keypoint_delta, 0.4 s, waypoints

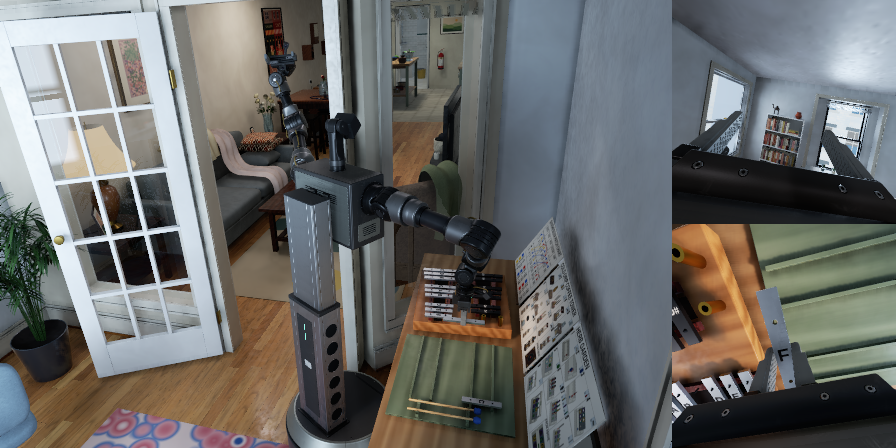R 425 1119 1542, 0 100 0, -28 0 -96, 21. L -265 160 2265, -2 -33 -94, -100 3 1, 110. Base. Camera 1241, -3 40 91, 100 6 0

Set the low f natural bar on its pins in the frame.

R495501658496499492502499509 L500500500 B500500500
